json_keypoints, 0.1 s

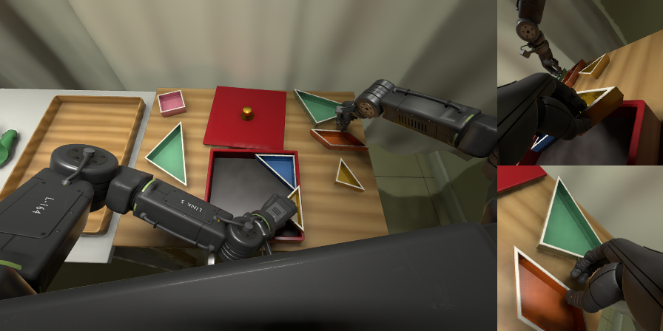R 541 -387 953, -16 4 -99, 96 -22 -17, 16, tips 13 25 104, 20 54 106, 6 54 105, -8 34 55, -18 33 50. L 268 -132 981, 16 -23 -96, -54 79 -28, 0, tips 12 -34 104, 19 -46 105, 5 -46 105, -9 -36 47, -18 -35 43. Base. Head -9 62. Camera 118 -12 1570, 46 -7 -88, -16 -99 0
{"right": {"points": [560.6, -391.6, 1071.7, 523.5, -383.1, 956.4, 558.5, -391.1, 950.3], "thumb": [12.7, 24.9, 104.0], "index": [20.1, 54.2, 105.6], "middle": [5.8, 53.7, 105.2], "ring": [-8.3, 33.9, 55.3], "little": [-18.1, 32.8, 49.7]}, "left": {"points": [248.9, -104.5, 1096.2, 262.3, -123.9, 978.1, 273.1, -139.8, 983.6], "thumb": [12.4, -34.1, 103.7], "index": [19.1, -46.4, 104.7], "middle": [4.9, -46.2, 104.5], "ring": [-8.6, -35.6, 47.4], "little": [-18.2, -34.6, 43.1]}, "base": [0.0, 0.0, 0.000], "head": [-0.157, 1.080]}

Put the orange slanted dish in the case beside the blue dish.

{"right": {"points": [561.6, -393.7, 1058.6, 524.6, -384.0, 943.4, 559.5, -392.0, 937.2], "thumb": [12.7, 24.8, 104.0], "ring": [-8.3, 33.9, 55.4], "little": [-17.9, 32.8, 49.8]}, "left": {"points": [254.1, -104.9, 1088.3, 262.8, -123.5, 969.6, 273.8, -140.1, 974.8], "thumb": [12.8, -47.2, 98.6], "index": [17.8, -38.8, 101.7], "middle": [4.5, -39.1, 100.9], "ring": [-8.8, -35.0, 47.0], "little": [-17.9, -34.7, 43.2]}, "base": [0.0, -0.1, 0.000], "head": [-0.160, 1.080]}
